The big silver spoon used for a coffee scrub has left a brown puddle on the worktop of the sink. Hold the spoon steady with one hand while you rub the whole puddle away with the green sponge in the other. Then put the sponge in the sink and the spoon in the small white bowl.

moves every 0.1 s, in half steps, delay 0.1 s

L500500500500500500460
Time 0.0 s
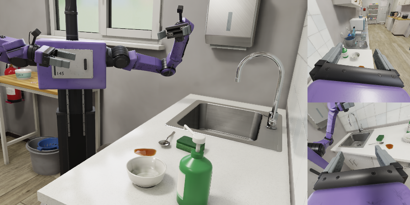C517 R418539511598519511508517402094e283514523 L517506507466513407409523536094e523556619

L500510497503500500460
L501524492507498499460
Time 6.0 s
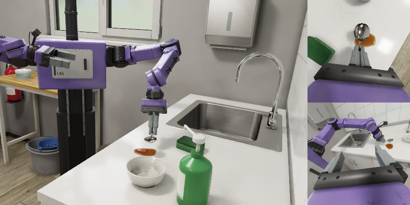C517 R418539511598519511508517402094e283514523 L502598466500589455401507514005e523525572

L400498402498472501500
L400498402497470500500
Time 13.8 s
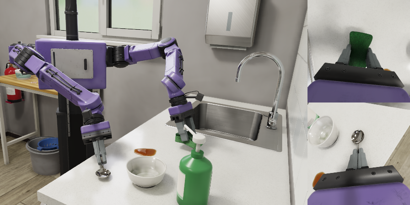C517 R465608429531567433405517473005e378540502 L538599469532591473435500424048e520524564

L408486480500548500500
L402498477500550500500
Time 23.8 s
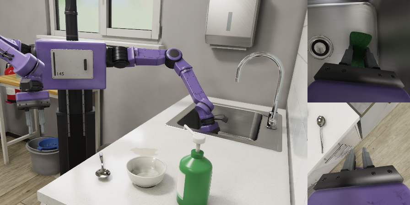C517 R412587434523589460412501452023e331512497 L585644531532591472434500425035e529540599

L499534498
hold
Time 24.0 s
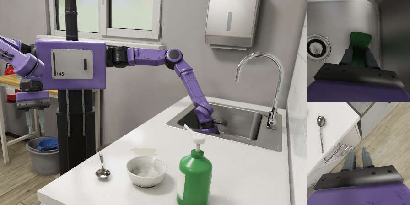C517 R412587434523589460412501452023e331512497 L585648530532591472433500425035e529540594

L499508498
R500500500
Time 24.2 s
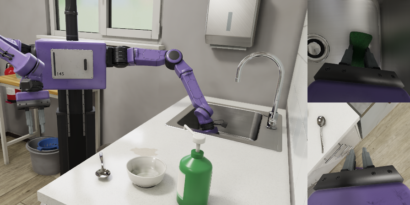C517 R412587434523589460412501452023e331512497 L585649530532590472433500425035e529541592

hold
hold
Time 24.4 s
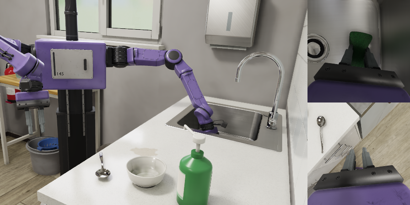C517 R412587434523589460412501452023e331512497 L585649530532590472433500425035e529541592

L498502501501500502540
L498502501501500502540
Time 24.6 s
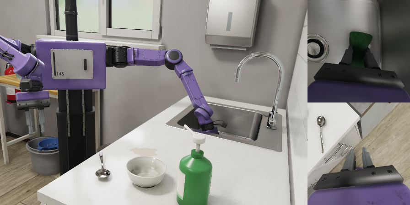C517 R412587434523589460412501452023e331512497 L585649530532590472433500425036e529541592

L500502500500500500525
L500500500
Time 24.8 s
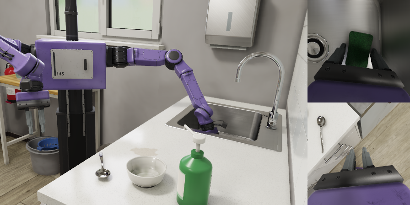C517 R412587434523589460412501452023e331512497 L585650530531591472433500425076e529541592

L500496500
L498484501
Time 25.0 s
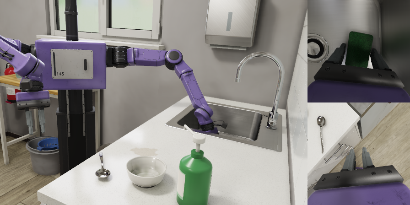C517 R412587434523589460412501452023e331512497 L585650530532591472433500425076e529541592

L500466500
L500434503e497506569
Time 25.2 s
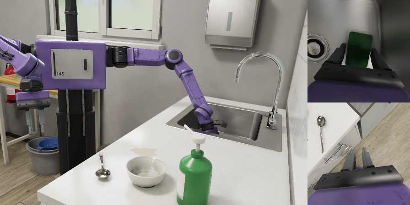C517 R412587434523589460412501452023e331512497 L585649530532591472433500425076e529541592

L500402500e490540613
L499376498
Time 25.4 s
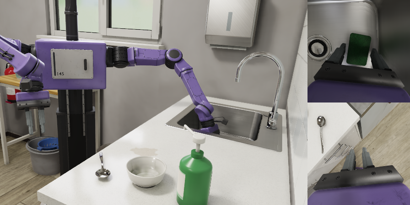C517 R412587434523589460412501452023e331512497 L585643531532591472433500425076e529540596

L499360498
L501350502
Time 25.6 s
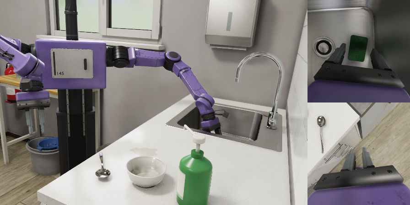C517 R412587434523589460412501452023e331511497 L585633530531591472433500426076e528545607

L503346503
L497344500
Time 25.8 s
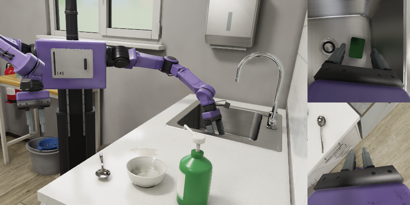C517 R412587434523589460412501452023e331511497 L585622530531591471433500426076e525552615

L488348492
L462368472499504498500
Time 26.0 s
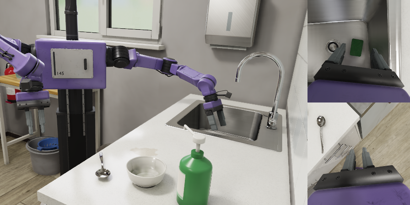C517 R412587434523589460412501452023e331511497 L585609530532590471433500426076e524554617

L434394449495508497500
L407430427493512495500
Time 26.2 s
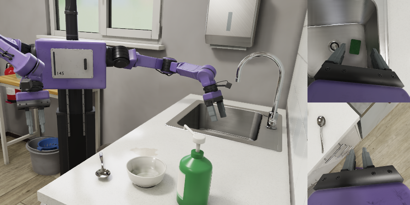C517 R412587434523589460412501452023e331511497 L582599528532590470432500426076e524553618

L391460412492514494500
L381484407490516495500
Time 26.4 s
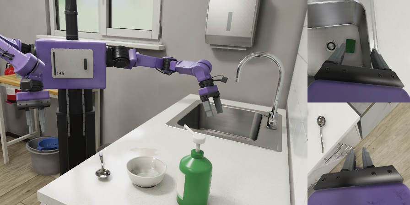C517 R412587434523589460412501452023e331511497 L574593522532589468430499429076e524552617

L377494406489518494500
L377498406489518494500
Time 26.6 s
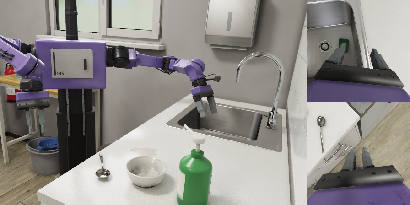C517 R412587434523589460412501452023e331511497 L565592514532588464427499432076e525550616

L376498404489518494500
L376500404489516496500
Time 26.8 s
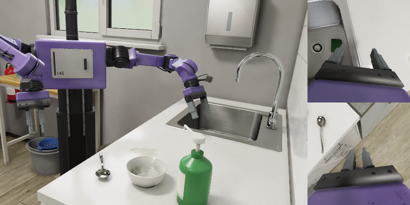C517 R412587434523589460412501452023e331511497 L555592507532586460424499435076e526548613

L376500404489516496500
L374500406489516496500
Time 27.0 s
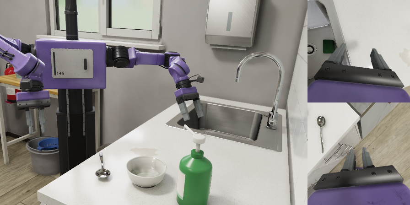C517 R412587434523589460412501452023e331511497 L545591499532584456421498438076e528544608

L374498406490518495500
L373498404490518495500
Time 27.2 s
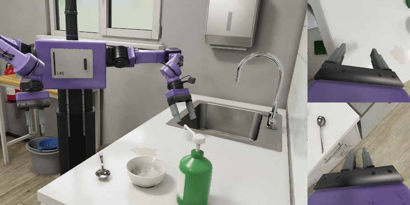C517 R412587434523589460412501452023e331511497 L536591492531582453419498442076e528538602

L373500404489518494500
L373500404488518495500
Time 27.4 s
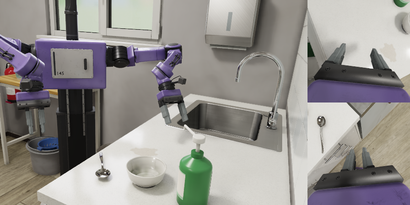C517 R412587434523589460412501452023e331511497 L526591484530581449416498446076e528532594

L373500404488518495500
L374498403489518496500
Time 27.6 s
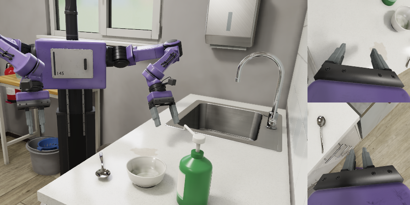C517 R412587434523589460412501452023e331511497 L516591476530578445414498450076e527527585

L374498403489518496500e456478384
L373498404490518495500
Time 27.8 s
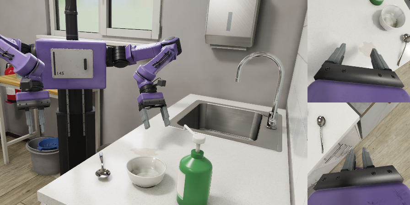C517 R412587434523589460412501452023e331511497 L506591469528576442411498454076e524523576

L373498404489518494500
L373500404489516494500
